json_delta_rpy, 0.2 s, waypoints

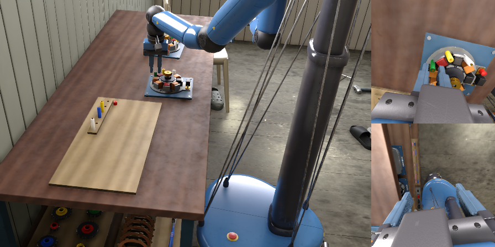R 178 -494 108, 0 0 -100, -94 -33 0, 94. L 500 -132 72, 0 -1 -100, -98 -19 0, 21. Base. Camera 111 1288 783, 14 -82 -55, -98 -21 5

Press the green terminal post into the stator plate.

{"right": {"position": {"x": 0.1, "y": 0.1, "z": 0.0}}, "left": {"position": {"x": 0.2, "y": -0.1, "z": 7.7}, "rotation": {"roll": 0.0, "pitch": 0.1, "yaw": 0.0}}, "base": {"forward": 0.1, "left": 0.0, "turn_left": 0.0}}
